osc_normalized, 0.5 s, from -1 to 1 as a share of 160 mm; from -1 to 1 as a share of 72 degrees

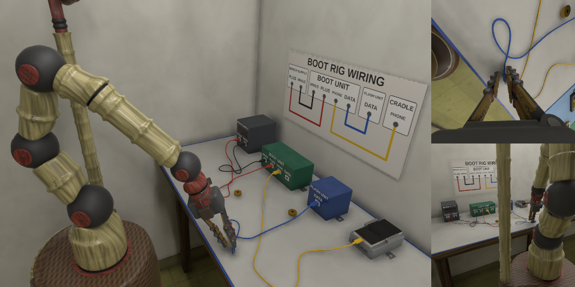R 435 -32 858, 40 -1 -92, 92 -2 40, 17. Base. Camera 413 -717 1529, -1 89 -45, 100 0 -2

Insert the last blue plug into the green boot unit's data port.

[0.011, -0.028, -0.013, 0.003, -0.001, 0.081, 0.75, 0.000, 0.000, 0.000]
